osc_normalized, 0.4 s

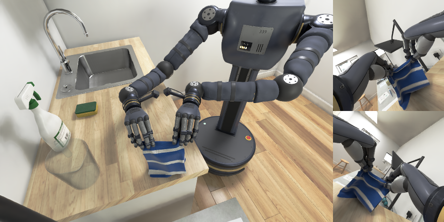R 737 -193 1037, 52 60 -60, 40 45 80, 0, tips 15 40 125, 22 52 126, 6 52 126, -12 46 121, -28 49 110. L 691 -119 1038, 79 13 -60, -58 -16 -80, 0, tips 15 -43 125, 23 -54 127, 1 -50 125, -12 -47 121, -28 -49 109. Camera 972 12 1482, -61 -36 -71, -46 89 -5

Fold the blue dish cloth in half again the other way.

[-0.266, -0.165, -0.023, -0.035, 0.066, 0.000, 1.00, 0.000, 0.000, 0.000, 0.000, 0.000, 0.000, 0.000, 0.000, 0.000, 0.000, 0.000, 0.000, 0.000, 0.000, 0.000, -0.266, -0.166, -0.028, -0.041, 0.072, 0.001, 1.00, -0.006, 0.022, 0.017, 0.003, -0.008, 0.007, -0.005, -0.004, 0.001, 0.000, 0.000, 0.000, 0.000, 0.000, 0.000]
